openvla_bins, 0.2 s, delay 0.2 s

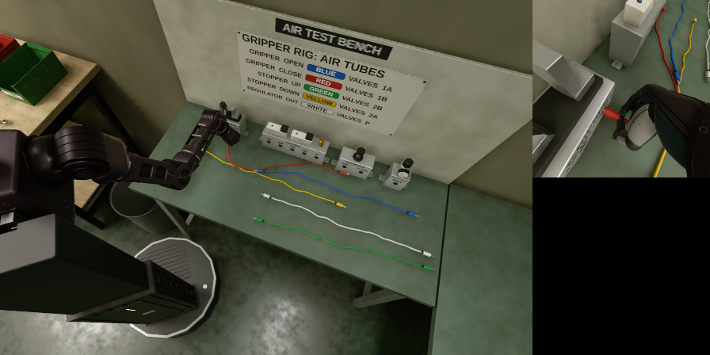R -150 -174 1234, -24 1 97, 85 49 21, 0, tips 12 31 90, 15 46 92, 6 38 53, -9 36 47, -19 36 43. Base. Camera 1046, 1 -46 -89

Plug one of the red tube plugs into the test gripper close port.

129 127 128 128 128 128 0 128 128 128 128 128 128 128 128 128 128 128 128 128 128 128 128 128 128
